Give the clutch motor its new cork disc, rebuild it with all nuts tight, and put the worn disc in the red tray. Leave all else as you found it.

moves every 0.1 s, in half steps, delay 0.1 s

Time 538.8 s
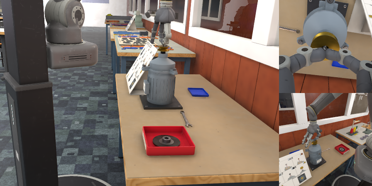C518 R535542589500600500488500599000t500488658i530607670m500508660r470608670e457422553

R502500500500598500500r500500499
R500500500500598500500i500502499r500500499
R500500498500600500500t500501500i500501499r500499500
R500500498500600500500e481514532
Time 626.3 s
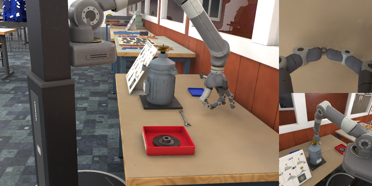C518 R596612553500600500586500552008t500481658i530607670m500512660r470606670e530470566

R482508414500486502500e515488447
R484508414500488500500e515490443
R485508426500490500500e513494451
R489506443500492500500e510496461
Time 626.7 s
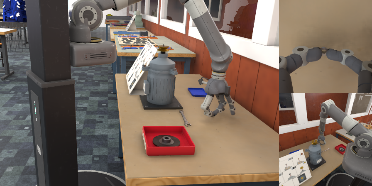C518 R592614534500600500580500560008t500481658i530607670m500512660r470606670e534467554

R493502467e504498478
R499500490
hold
hold
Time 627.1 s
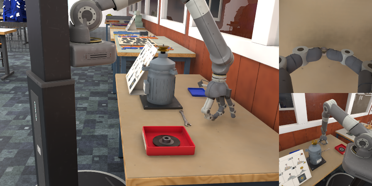C518 R591614528500600500578500562008t500481658i530607670m500512660r470606670e535466548

R500498500
R500494500502500502500
R500494498506502503500
R500494496510506503500
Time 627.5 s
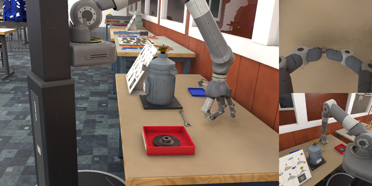C518 R591614528499600501578500562008t500481658i530607670m500512660r470606670e535466548

R500494496512508505500
R500496498514510505500
R498498498517512508500
R499498494519512508500
